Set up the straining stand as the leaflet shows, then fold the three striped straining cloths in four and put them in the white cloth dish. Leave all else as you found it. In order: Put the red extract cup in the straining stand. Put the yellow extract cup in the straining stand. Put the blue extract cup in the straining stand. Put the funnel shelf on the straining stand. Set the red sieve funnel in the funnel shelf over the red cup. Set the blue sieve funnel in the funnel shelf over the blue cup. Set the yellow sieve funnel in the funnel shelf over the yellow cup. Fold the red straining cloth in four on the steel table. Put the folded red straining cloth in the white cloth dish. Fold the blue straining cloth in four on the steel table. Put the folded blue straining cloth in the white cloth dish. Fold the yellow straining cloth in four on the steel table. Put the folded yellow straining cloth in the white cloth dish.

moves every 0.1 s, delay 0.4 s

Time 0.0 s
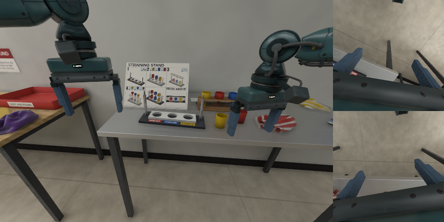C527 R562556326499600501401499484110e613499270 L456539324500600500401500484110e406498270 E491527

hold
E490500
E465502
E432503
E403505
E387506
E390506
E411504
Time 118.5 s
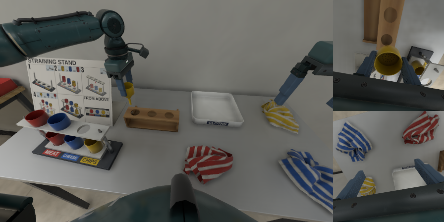C543 R585550309499600501400499509110e620494242 L463570353500600500482500402053e407523305 E506543

L477491470
L475496468
L475500469
L477500471
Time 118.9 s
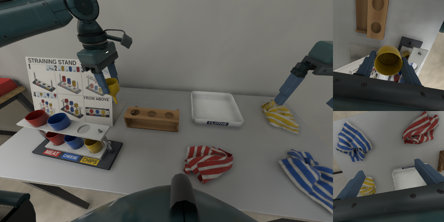C543 R585550309499600501400499509110e620494242 L454560342500600501482501402053e397520297 E506543

L480501475
L482503480
L484505485
L486507490
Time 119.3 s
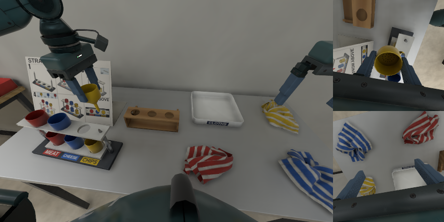C543 R585550309499600501400499509110e620494242 L443558328501600501482501402053e386523286 E506543

L489507494
L492505496
L496503498
L499501499500500501500
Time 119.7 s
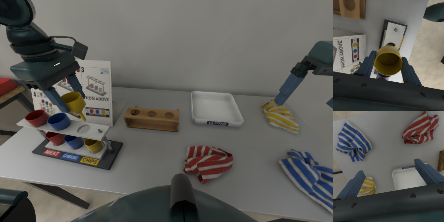C543 R585550309499600501400499510110e620494242 L435560319501600500482500402053e378527277 E506543

L500500500
hold
hold
L500503500
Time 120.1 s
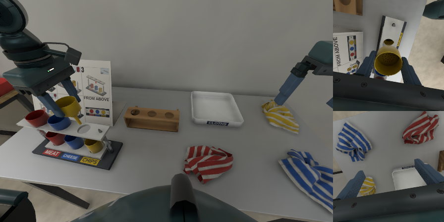C543 R585550309500600501400499509110e620494242 L432562318500600500482500402053e376529273 E506543

L500506500
L500510500e499501498
L500514501e498502497
L500517501e497504496
L500520500e498505497
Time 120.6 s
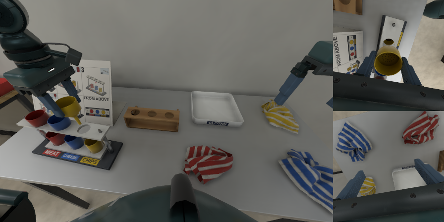C543 R585550309500600501400499509110e620494242 L432562318500600500482500402053e376529273 E506543

L500521500
L500520500
L500518500
L500516500
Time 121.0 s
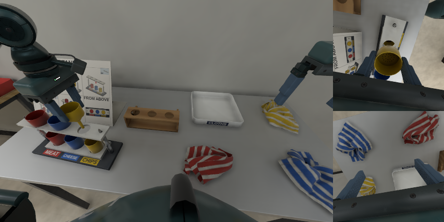C543 R585550309500600501400499509110e620494242 L432568318500600500482500402053e376530272 E506543

L499513500
L500511500
L500508500
L500505500
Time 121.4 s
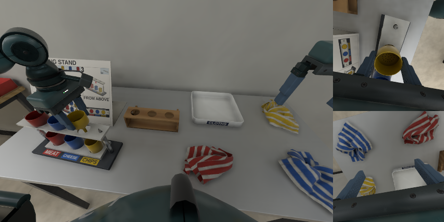C543 R585550309500600501400499509110e620494242 L432577318500600500482500402053e375533271 E506543

L500503500
hold
hold
L500500500500500500520
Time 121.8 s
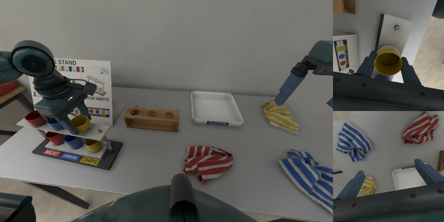C543 R585550309500600501400499509110e620494242 L432582318500600500482500402053e375534271 E506543

hold
hold
hold
hold
hold
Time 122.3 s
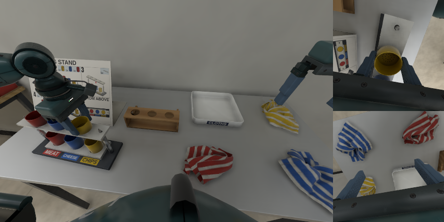C543 R585550309500600501400499509110e620494242 L432583318500600500482500402053e374534271 E506543

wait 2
L500495500
L500488500
L500480500
L501474500
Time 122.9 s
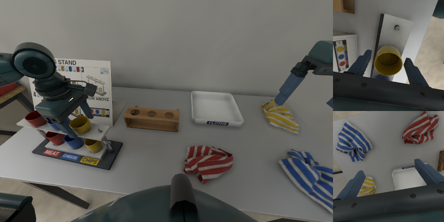C543 R585550309500600501400499509110e620494242 L432583318500600500482500402073e374534271 E506543

L503473500500502500500
L506474501500506500500
L510483502500511500500
L514492503500516500500e508490512
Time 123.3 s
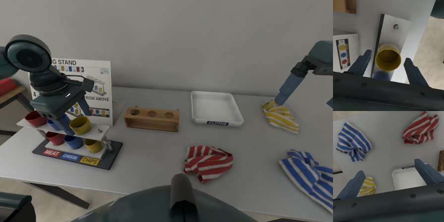C543 R585550309500600501400499509110e620494242 L432578318500600500482500402073e375533271 E506543

L517495504500518500500
L518496504500518500500
L517496503500518500500
L517496503500518500500
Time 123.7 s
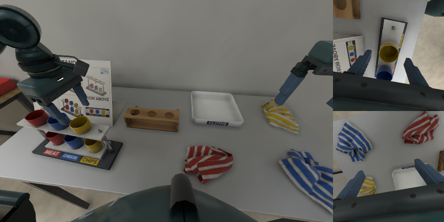C543 R585550309500600501400499509110e620494242 L435567319500600500473500404073e377530274 E506543

L517496503500518500500
L517496503500518500500
L516497503500518500500
L515499503500517500497
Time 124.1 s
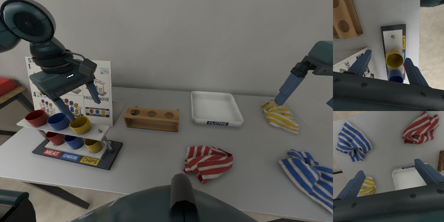C543 R585550309500600501400500509110e620494242 L442565320500600500447500415073e381526280 E506543

L513501503500517500500
L511502502500518500500e507496507
L510503502500518500500
L510503502500518500497
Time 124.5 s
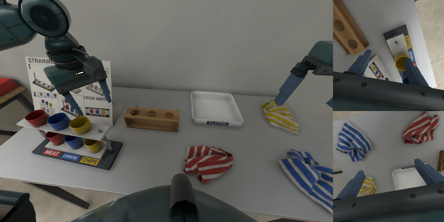C543 R585550309500600501400499509110e620494242 L450564321500600500426500433073e385524286 E506543

L510504502500518500500
L510504501500517500497
L510504501500517500500
L510504502500518500500
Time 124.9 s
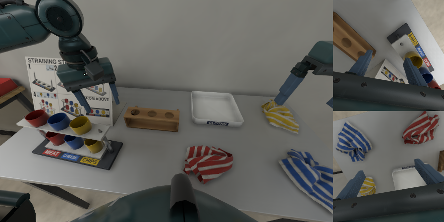C543 R585550309500600501400499509110e620494242 L455564323500600500410500456070e389523290 E506543

L510504502500518500500
L511503502500518500497
L510503502500518500500
L510504501500518500497
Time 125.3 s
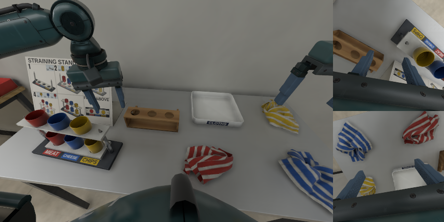C543 R585550309500600501400499509110e620494242 L459566323500600500402500482064e392524294 E506543

L510504501500517499500e506499505
L510504502500517500497
L510504502500518500500
L510504502500518500500
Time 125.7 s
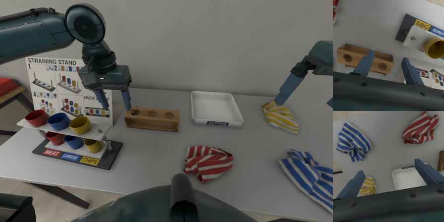C543 R585550309500600501400499509110e620494242 L464568324499600500401500510061e395524297 E506543

L510503501500517500500
L510503501500516500497
L509503501500515500500
L507503501500513500500
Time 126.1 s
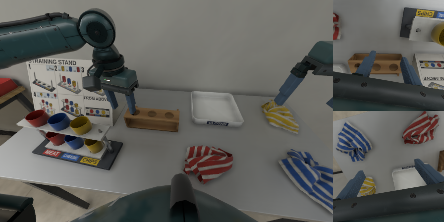C543 R585550309500600501400499509110e620494242 L468570325500600500407500537055e399525300 E506543

L506502501500511500500
L505502501500509499500
L504501501500506500500
L502501501501504500500
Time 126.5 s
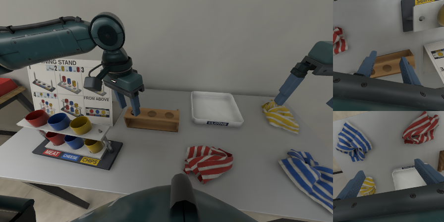C543 R585550309500600501400499509110e620494242 L473571325500600500419500559052e402526303 E506543

L501501500501503500500
L500500500500501500500
hold
hold
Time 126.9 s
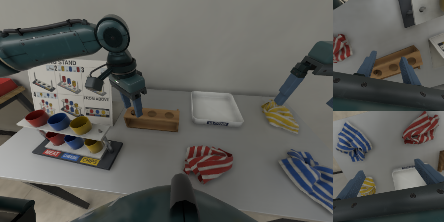C543 R585550309500600501400499509110e620494242 L475572326500600500428500569052e404527305 E506543

hold
B498497500
B495491500
L501500499 B492484500
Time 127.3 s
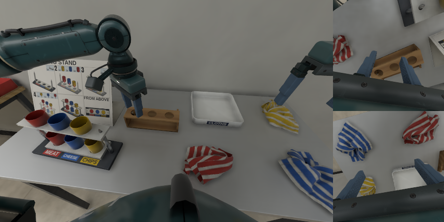C543 R585550309500600501400499509110e620494242 L475572326500600500430500571052e404527305 E506543

B490479500
B488474500
B487470500
B485468501
B484467501
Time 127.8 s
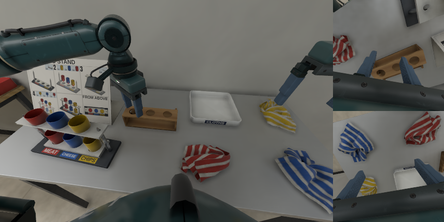C543 R585550309500600501400500510110e620494242 L475572326500600500430500571052e404527305 E506543

B484466500
B485467500
B486470500
B488474500
